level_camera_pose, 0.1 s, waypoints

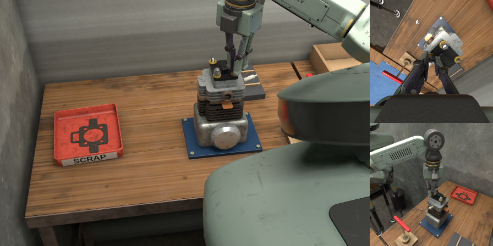R 106 598 880, 0 100 0, -77 0 64, 13. Base. Camera 846, -1 66 75, 100 2 0
R526650470500600500423500564013 B500500500

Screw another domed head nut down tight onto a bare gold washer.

R526649470500600500463500593008
